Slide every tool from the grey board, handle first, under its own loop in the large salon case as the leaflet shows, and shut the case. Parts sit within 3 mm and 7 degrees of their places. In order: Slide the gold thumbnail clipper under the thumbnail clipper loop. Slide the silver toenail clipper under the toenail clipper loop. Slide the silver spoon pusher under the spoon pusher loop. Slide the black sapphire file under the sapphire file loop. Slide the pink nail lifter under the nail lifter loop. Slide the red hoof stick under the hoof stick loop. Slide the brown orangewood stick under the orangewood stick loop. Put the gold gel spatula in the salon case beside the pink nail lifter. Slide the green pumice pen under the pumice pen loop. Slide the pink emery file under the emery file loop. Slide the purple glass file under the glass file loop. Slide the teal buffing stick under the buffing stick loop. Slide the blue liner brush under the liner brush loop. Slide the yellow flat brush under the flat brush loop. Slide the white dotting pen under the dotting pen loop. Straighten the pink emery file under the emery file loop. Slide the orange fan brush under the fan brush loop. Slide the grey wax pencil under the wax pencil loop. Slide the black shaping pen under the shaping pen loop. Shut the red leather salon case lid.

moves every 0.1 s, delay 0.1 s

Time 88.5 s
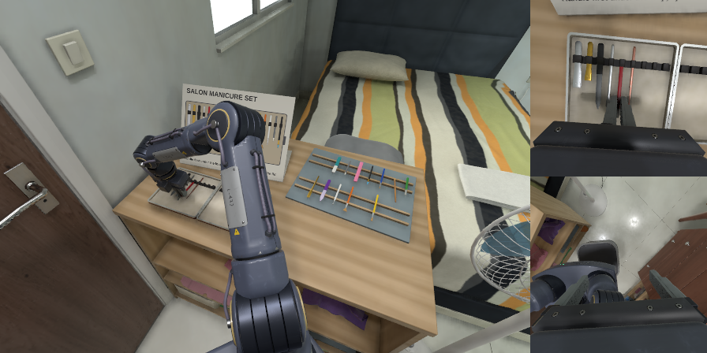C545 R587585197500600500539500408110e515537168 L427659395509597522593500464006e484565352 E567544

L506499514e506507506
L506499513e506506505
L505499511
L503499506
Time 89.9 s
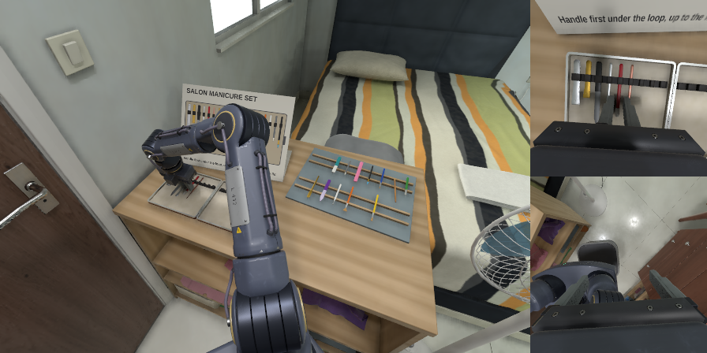C545 R587585197500600500539500408110e515537168 L430660402509597522593500464014e487568354 E567544

L500499499
L500497499
L500493499
L502488499500501501500
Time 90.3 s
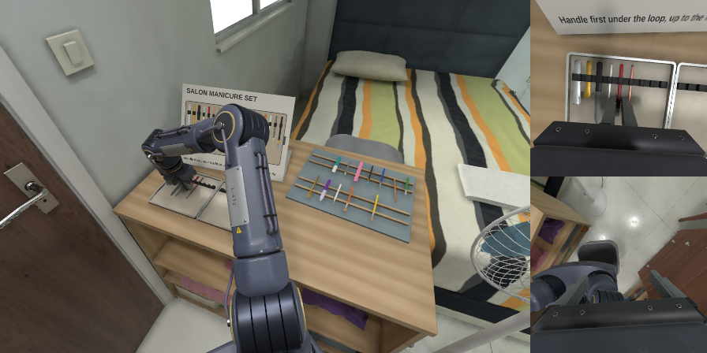C545 R587585197500600500539500408110e515537168 L430659402509597522593500464010e486568354 E567544

L511485499501505502500
L522485499502510502500
L537487500502516504500
L547489500502521505500
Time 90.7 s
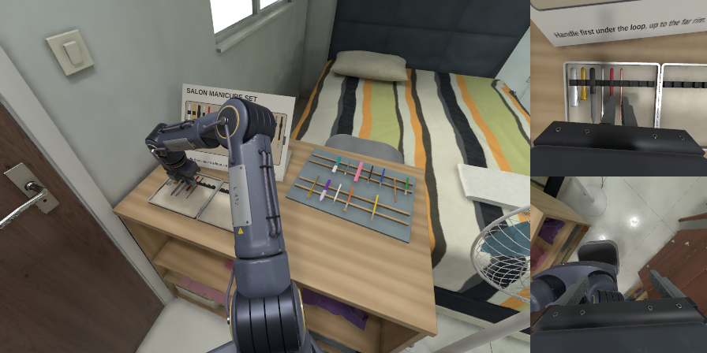C545 R587585197500600500539500408110e515537168 L436654402508597523589503455010e489563351 E567544

L554491500502524506500
L555492500502526506500
L557494500502526506500e519478477
L556494500503526506500e516481478
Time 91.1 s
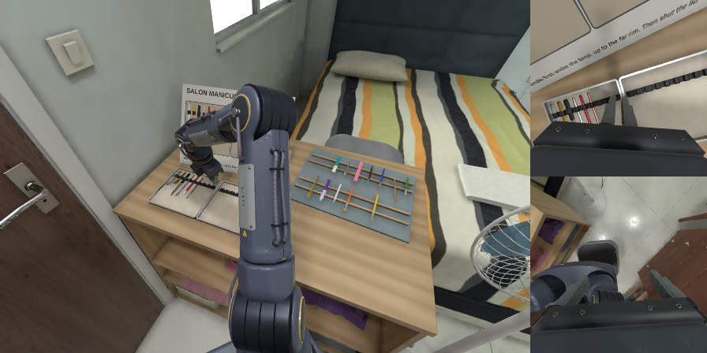C545 R587585197500600500539500408110e515537168 L457651402508597523568512428010e498552343 E567544

L556495500503526506500
L556495500502526506500
L555496500502525506500
L557496500503526506500
